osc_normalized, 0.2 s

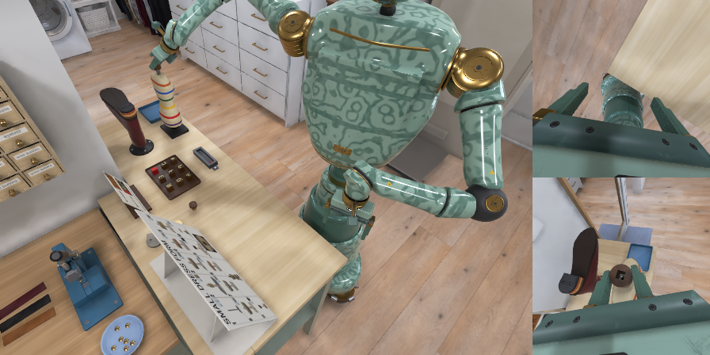R 102 -840 1142, 9 -70 -71, -99 -12 0, 35. L 327 101 961, 6 0 -100, 2 -100 0, 110. Base. Camera 874 151 1722, -58 -35 -74, -51 86 0

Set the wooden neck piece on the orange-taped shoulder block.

[-0.001, 0.004, -0.086, 0.000, 0.000, 0.000, 0.55, 0.000, 0.000, 0.000, 0.000, 0.000, 0.000, -1.00, 0.000, 0.000, 0.000]
